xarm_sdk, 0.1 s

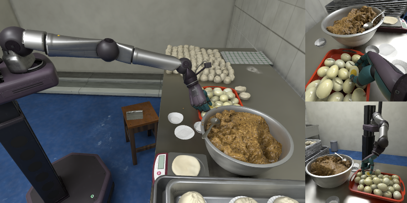R 666 -529 865, 56 -32 -76, -71 -67 -24, 16, tips 15 25 124, 16 70 125, 6 43 74, -10 40 66, -22 39 60. Camera 12 -913 1424, 50 63 -59, 77 -63 -3
arm.set_servo_cartesian([666.5, -529.1, 865.0, -162.6, -36.7, -57.4])
arm.set_gripper_position(144)
arm.move_thumb(15.4, 25.2, 124.3)
arm.move_index(15.6, 69.7, 125.3)
arm.move_middle(6.0, 43.2, 74.3)
arm.move_ring(-9.6, 40.3, 66.2)
arm.move_little(-21.6, 39.1, 59.5)

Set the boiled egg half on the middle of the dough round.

arm.set_servo_cartesian([668.1, -527.3, 865.2, -162.6, -36.6, -57.4])
arm.set_gripper_position(94)
arm.move_thumb(15.4, 29.2, 124.3)
arm.move_index(15.5, 66.3, 125.2)
arm.move_middle(5.6, 43.3, 73.9)
arm.move_ring(-10.1, 40.2, 66.1)
arm.move_little(-21.0, 39.1, 59.4)
